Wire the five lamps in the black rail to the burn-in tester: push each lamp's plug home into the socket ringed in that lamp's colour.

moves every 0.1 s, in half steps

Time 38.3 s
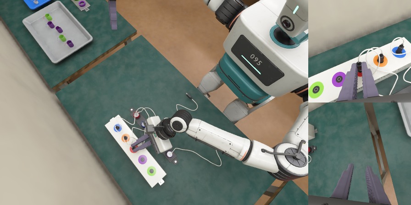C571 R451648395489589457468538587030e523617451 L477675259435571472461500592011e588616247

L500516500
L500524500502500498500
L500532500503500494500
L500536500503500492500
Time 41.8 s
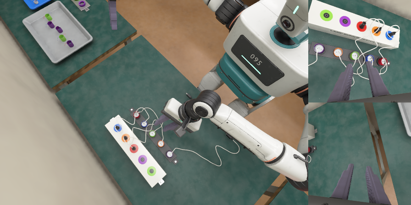C571 R451649395489589457468538587030e523617451 L505663280456589494420463548033e596609241

L537504536529478493500
L537504536529478493500
L535504538527478495500
L535504538527478495500e515504487
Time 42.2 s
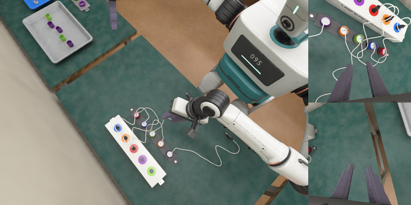C571 R451649395489589457468538587030e523617451 L514664290460591508411459522033e599611238

L535502536527478493500
L535502536529478493500
L535502538529478495500
L535502538527480495503
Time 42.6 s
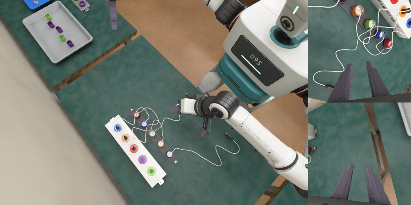C571 R451649395489589457468538587030e523617451 L522664298462590521408462498033e603613235

L535502538527480493500
L535504536527478493500
L535506538529478493500
L533508535529478495500
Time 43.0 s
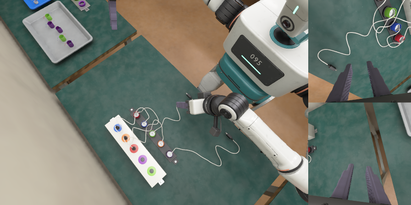C571 R451649395489589457468538587030e523617451 L530665306462586533408470475036e607616231

L533510535527478495500
L533514535527478493500
L531518535527478493500
L533524535529478495500e528526485
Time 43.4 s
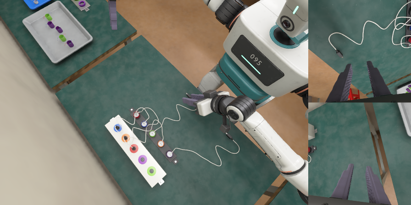C571 R451649395489589457468538587030e523617451 L537668314460580544413482454036e612621228

L533530533529478495500e530530485
L531538531527480495500e525536488
L527546529525482494500e523538490
Re498506498 L522538522518484496500e519534494
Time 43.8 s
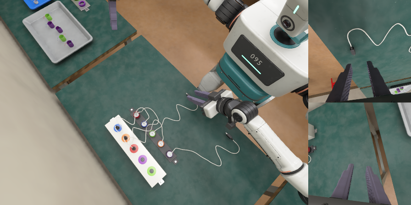C571 R451649395489589457468538587030e523617451 L544677320455573552421496438036e618629225

L515526513512490497500e512528497
L509514509508496499500
L504510504504498498500
hold
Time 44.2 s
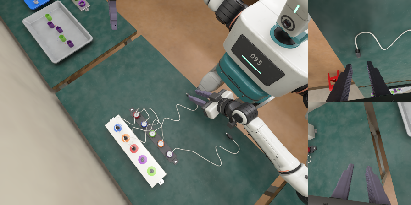C571 R451649395489589457468538587030e523617451 L545680322454570554424500435036e620633225

L500500500
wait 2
L495516506
L491532509500498500500
L491540511
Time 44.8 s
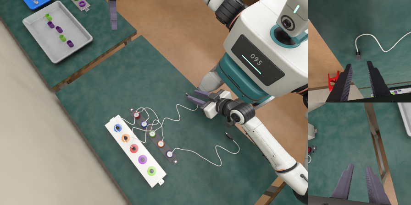C571 R451649395489589457468538587030e523617451 L544684323454571554424500435036e619636225

L493542511
L495534508
L498524504
L498512502
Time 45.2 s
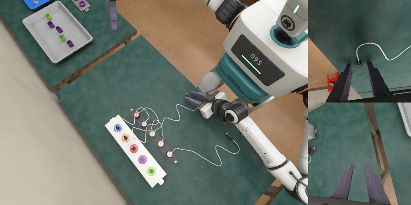C571 R451649395489589457468538587030e523617451 L543691325454571554424500435036e617641227

hold
hold
L500500500500500500464
hold
hold
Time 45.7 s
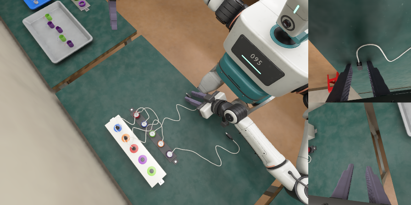C571 R451649395489589457468538587030e523617451 L543692325454571554424500435029e617641227

hold
hold
hold
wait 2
L498486496494504499500
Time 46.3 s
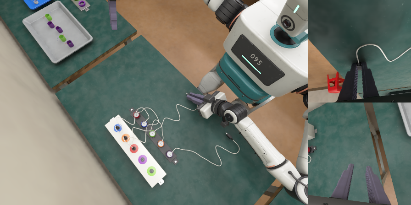C571 R451649395489589457468538587030e523617451 L543692325454571554424500435011e617641227

L495470491488508501500e484460500
L493454489482512502500e475442506
L489440485476516502500
L488436479472520501500
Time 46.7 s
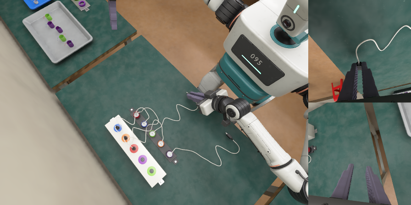C571 R451648395489589457468538587030e523617451 L542682322457577548419491443011e612629228

L486440475472520501500
L483448468472520501500
L481456464472520501500
L478464460472520501500
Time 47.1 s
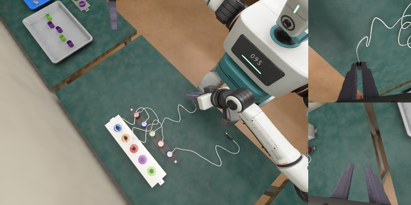C571 R451649395489589457468538587030e523617451 L539671316463585538412480458011e608617231

L476470457472520503500
L474476453472520503500
L475478451470520501500
L475480449470520501500
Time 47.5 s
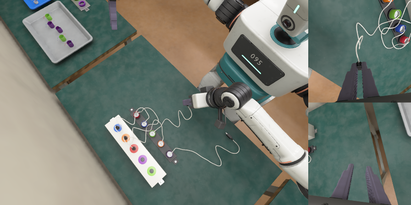C571 R451649395489589457468538587030e523617451 L533664305467592522406471480011e604610234

L473482449470520503500
L471484447472520503500
L469484445472520503500
L470486441470520503500
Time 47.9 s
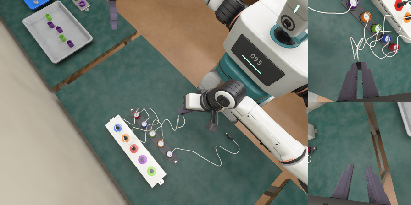C571 R451649395489589457468538587030e523617451 L526660293467594507406467503011e602606237

L470488439470520503500e497478512
L470490439472520501500
L468490437472520503500
L466490434470520503500
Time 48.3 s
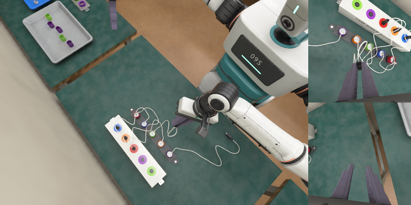C571 R451649395489589457468538587030e523617451 L519658280465593491409468525011e601603240

L465492430470520503500
L465494430472520503500
L465496428472520503500
L463496426470520503500
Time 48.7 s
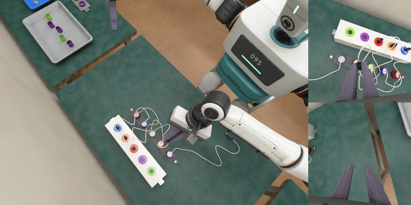C571 R451649395489589457468538587030e523617451 L511656264460589476415474546011e601602240

L463498424470520501500
L463500426472520501500
L463506428472520503500
L466520434470520503500
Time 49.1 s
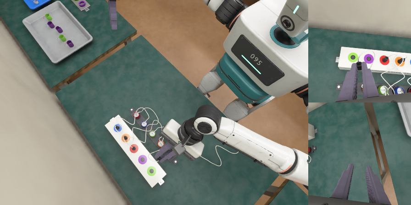C571 R451649395489589457468538587030e523617451 L502656247455581464424486563011e601604239

L469536443472520503500
L478554458476518504500
L487564473480514502500
L491552485488510501500
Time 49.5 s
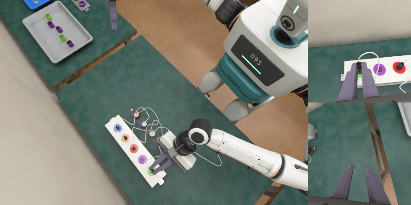C571 R451649395489589457468538587030e523617451 L497668237448573455433498575011e601610237

L497532494494506501500
L500516498
L500508500498500500500
L498502500
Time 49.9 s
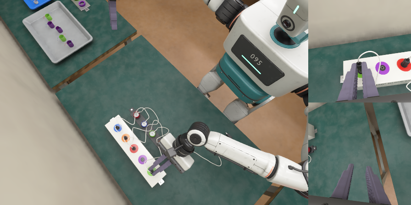C571 R451649395489589457468538587030e523617451 L496672237446571455436500576011e601612237

hold
hold
L500504500
L500510500
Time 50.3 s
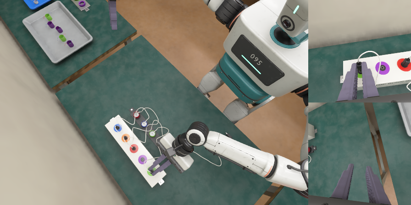C571 R451649395489589457468538587030e523617451 L496673236446571454435500576011e600612237

L500512500
L500510500
L500508500
L500510500
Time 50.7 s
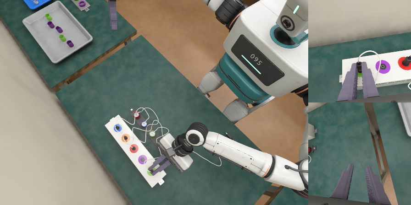C571 R451649395489589457468538587030e523617451 L496675237446571454435500576011e600613237

L500512500
L500516500
L502526500502500498500
L502536500505500494500
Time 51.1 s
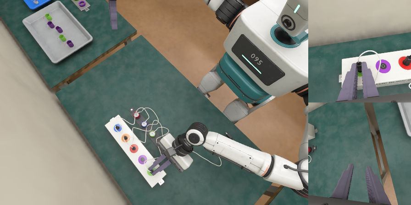C571 R451648395489589456468538587030e523617451 L496677236445570454435500576011e600614237

L500540500507500493500
L500540500
hold
L500530500
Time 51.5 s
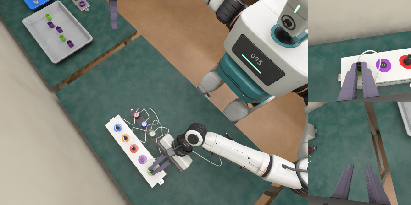C571 R451648395489589456468538587030e523617451 L496678236446571454435500576011e599615237

L500520500502502496500
L500508500502502498500
L498500500502500500500e500490502
L498496500500500500500
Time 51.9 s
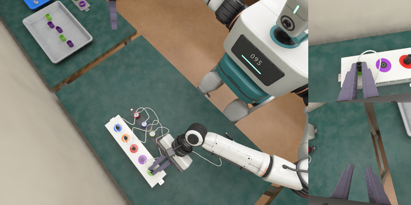C571 R451649395489589457468538587030e523617451 L496678236446571454435500576011e600614237

L498494500
hold
hold
L498494500500500502519
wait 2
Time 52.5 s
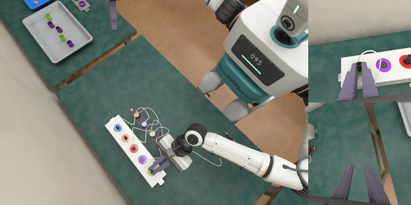C571 R451648395489589457468538587030e523617451 L496678236446571455435500576011e600614237

hold
hold
hold
L506496503502498500500
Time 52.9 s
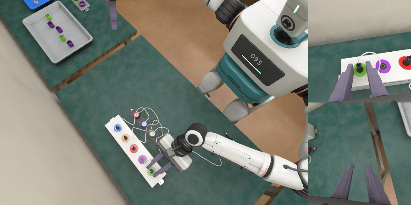C571 R451649395489589457468538587030e523617451 L496677236446571454435500576030e600613237

L513480509506496499500
L522460518512492499500
L536444528518488500500
L545444531522484498500
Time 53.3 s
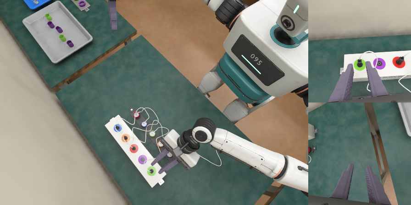C571 R451649395489589457468538587030e523617451 L502667241449575459430492571030e603609236

L551456529526480497500
L556474526528480497500
L558490522528480497500
L556498520528480497500
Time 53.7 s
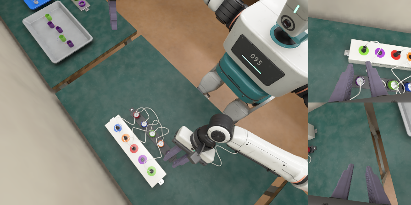C571 R451649395489589457468538587030e523617451 L515662247456584468420479556030e610605233

L557504518530480497500
L557506518530480497503
L557506518528480497500
L554506519528478497500
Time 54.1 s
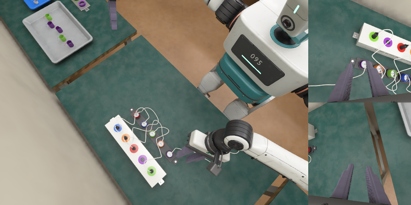C571 R451649395489589456468538587030e523617451 L526662250461590480413471540032e618607228

L554506519530478497500
L557504518530480497500
L557504518528482497500
L554504519528480497500e552510487
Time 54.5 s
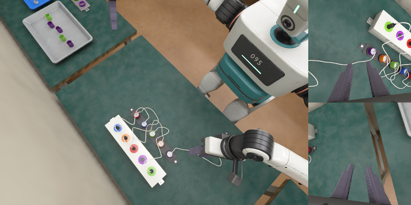C571 R451649395489589456468538587030e523617451 L540664254465594497407466515033e629611224

L554504519528480497500e553510489
L554502519528480497500e555516489
L554502519530480497500e559518492
L554504519530480497500
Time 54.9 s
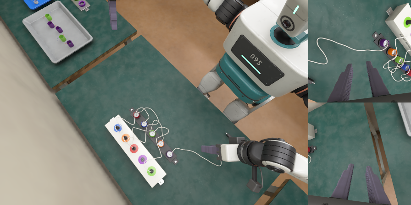C571 R451649395489589457468538587030e523617451 L552664259467593513406467492033e642614222

L555502517528480497500
L555502517528480497503
L552504519528480497500
L552504519528482499500
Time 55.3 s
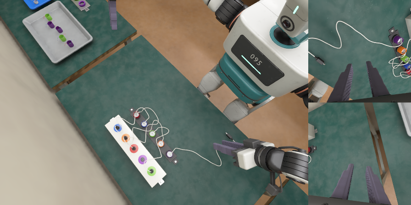C571 R451648395489589456468538587030e523617451 L564665263465589528408473471033e656619222

L552508519530482499500
L553512517530480497500
L553518517528480497500
L551524517528480497500
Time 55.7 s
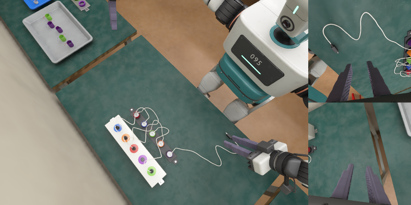C571 R451649395489589456468538587030e523617451 L576668266461582542414483452036e674625226

L551532517528480497500
L549540517528482497500
L545546514526484499500
L535542511520486498500
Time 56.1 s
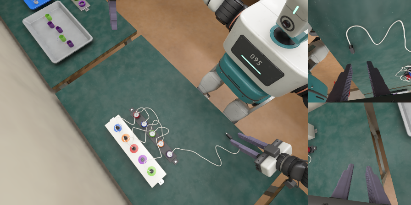C571 R451649395489589456468538587030e523617451 L587677270455573552422496438036e690629235

L522528506512490497500
L512516505506496499500
L506508503
L502504500502500500500
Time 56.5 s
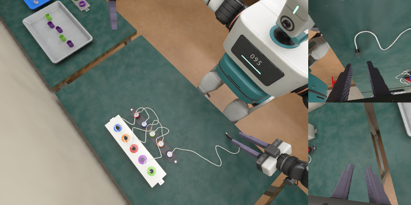C571 R451649395489589457468538587030e523617451 L589680271454571554424500435036e695630238

hold
hold
hold
L498514504
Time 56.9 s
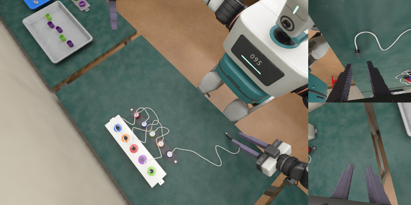C571 R451649395489589457468538587030e523617451 L589681271454570554424500435036e695630238

L493532509
L493540513
L493540511498498500500
L495534508
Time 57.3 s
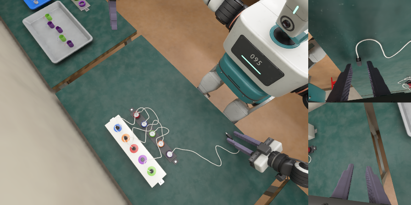C571 R451649395489589457468538587030e523617451 L587689273454571553424500435036e693630236

L498524504500500500500
L498512500
hold
hold
L500502500500500500464
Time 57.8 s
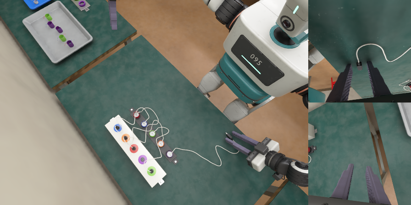C571 R451649395489589457468538587030e523617451 L587692274454571554424500435036e692630236

hold
hold
hold
hold
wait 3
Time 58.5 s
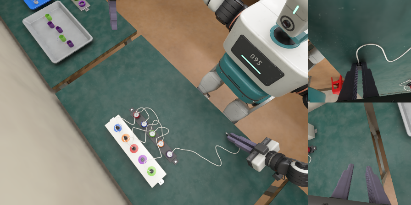C571 R451649395489589457468538587030e523617451 L587692274454570554424500435011e692630236

L494484497494502499500
L488466497486506499500
L484444496478512496500
L478428494474516496500
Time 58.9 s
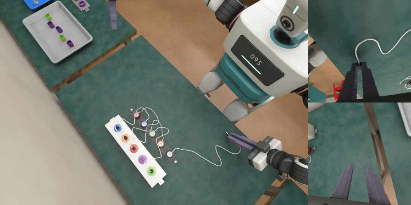C571 R451649395489589457468538587030e523617451 L585684273457576549421495439011e689629233

L471428491470516497500
L463436490468518497500e419472460
L455446490468518495500e401458460
L447458485468518495500
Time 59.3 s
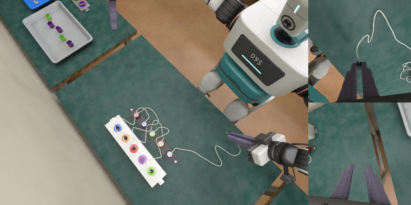C571 R451648395489589457468538587030e523617451 L577670271466588534413484453011e670623225

L443468484468518497500
L437472484468518497500
L435476482468518497500
L433480481468518497500
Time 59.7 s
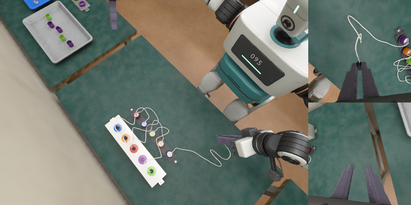C571 R451649395489589457468538587030e523617451 L563663267472595516407478471011e647614222

L431480481468516497500
L429482481468516497500e412458522
L426484481468518497500e415460528
L422484478468518497500e419466532
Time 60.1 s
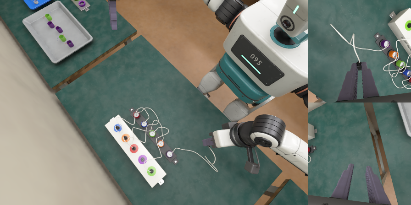C571 R451649395489589457468538587030e523617451 L547659263476597496403476490011e626605226

L418488476468518497500
L416490476468518499500
L414492478466518499500
L408494475466518497500
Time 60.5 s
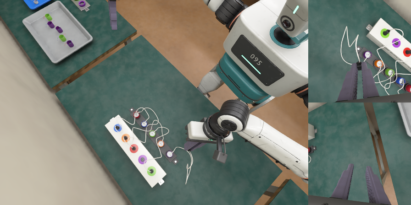C571 R451648395489589457468538587030e523617451 L529657258477594475403479509011e608600236

L404496475468518497500
L404498475468518497500
L402498474468520499500
L402502474468520499500
